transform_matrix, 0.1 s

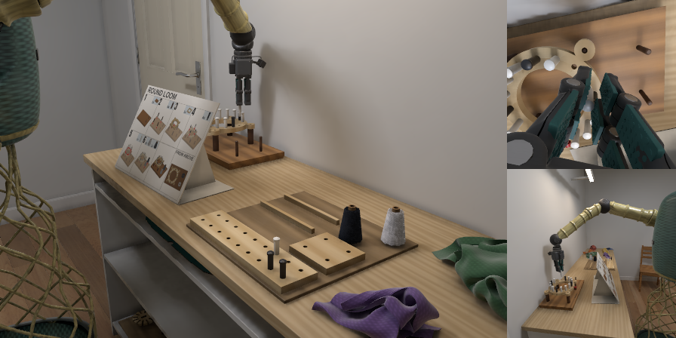R 850 153 197, -1 1 -100, -27 -96 0, 13. Base. Camera 237 -1443 521, 36 88 -33, 92 -38 -1
matrix: 0.963 -0.271 -0.006 0.850 -0.271 -0.963 0.005 0.153 -0.007 -0.003 -1.000 0.197; gripper: 0.013
base: 0.000 0.000 0.000

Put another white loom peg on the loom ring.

matrix: 0.960 -0.279 0.002 0.848 -0.279 -0.960 0.002 0.156 0.002 -0.002 -1.000 0.172; gripper: 0.007
